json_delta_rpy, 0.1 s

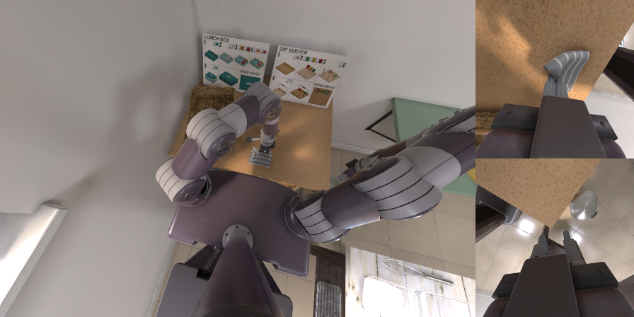R 310 -427 963, 1 -1 -100, 71 -71 1, 34. L 387 -34 870, 0 0 -100, -100 -5 0, 5. Base. Camera -3 11 1693, 35 9 -93, 25 -97 0

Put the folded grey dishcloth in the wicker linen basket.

{"left": {"position": {"x": -4.2, "y": 3.8, "z": 10.8}, "rotation": {"roll": 0.0, "pitch": 0.0, "yaw": 3.5}}}
